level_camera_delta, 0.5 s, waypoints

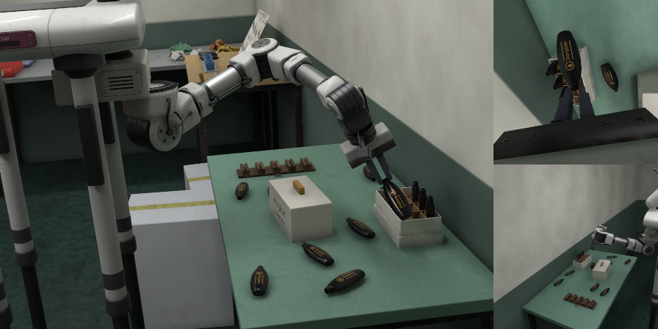R 286 535 1408, 42 88 21, -90 44 -4, 12. Base. Camera 708, -2 33 95, 100 6 0

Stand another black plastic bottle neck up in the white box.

R500464557540590503488 B500500500
